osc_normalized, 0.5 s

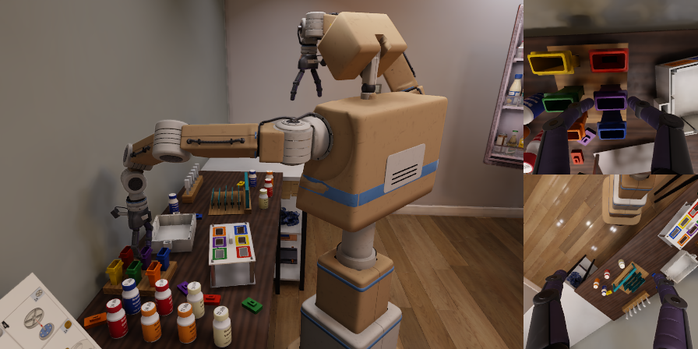R 380 -136 513, 2 0 -100, 0 100 0, 126, tips 0 -74 146, 0 74 147. L 417 542 87, 0 0 -100, 71 -70 0, 49, tips 0 33 146, 0 -33 147. Base. Camera -544 837 683, 73 -59 -35, -63 -78 -1

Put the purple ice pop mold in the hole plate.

[0.000, 0.000, 0.000, 0.000, 0.000, 0.000, -1.00, 0.000, 0.000, 0.000, 0.000, 0.000, 0.000, 0.002, -0.003, 0.043, 0.000, 0.000, 0.000, 0.55, 0.000, -0.038, -0.005, 0.000, 0.060, -0.011, 0.000, 0.000, 0.000]
